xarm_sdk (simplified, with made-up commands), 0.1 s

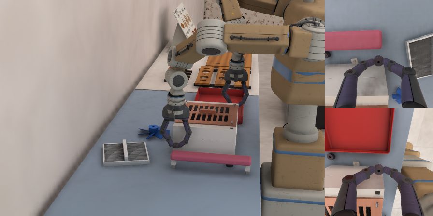R 249 -183 885, -1 0 -100, -100 0 1, 16, tips 0 -17 145, 0 16 146. L 439 177 853, -1 0 -100, 100 0 -1, 16, tips 0 16 145, 0 -17 145. Base. Camera 219 1773 1576, 16 -93 -35, -99 -17 0
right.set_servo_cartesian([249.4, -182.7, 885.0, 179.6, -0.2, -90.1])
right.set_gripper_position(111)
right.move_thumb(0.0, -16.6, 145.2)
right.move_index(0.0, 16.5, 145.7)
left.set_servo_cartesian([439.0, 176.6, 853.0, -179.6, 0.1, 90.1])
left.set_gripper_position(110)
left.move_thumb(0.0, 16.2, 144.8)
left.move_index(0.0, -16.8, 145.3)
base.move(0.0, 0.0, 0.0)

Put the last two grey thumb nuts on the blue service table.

right.set_servo_cartesian([249.2, -182.5, 847.1, 179.8, -0.1, -89.9])
right.set_gripper_position(13)
right.move_thumb(0.0, 7.9, 133.2)
right.move_index(0.0, -19.1, 125.2)
left.set_servo_cartesian([439.4, 176.9, 820.6, -179.9, 0.1, 90.2])
left.set_gripper_position(11)
left.move_thumb(0.0, -14.3, 127.6)
left.move_index(0.0, 25.8, 117.8)
base.move(0.1, -0.1, 0.0)
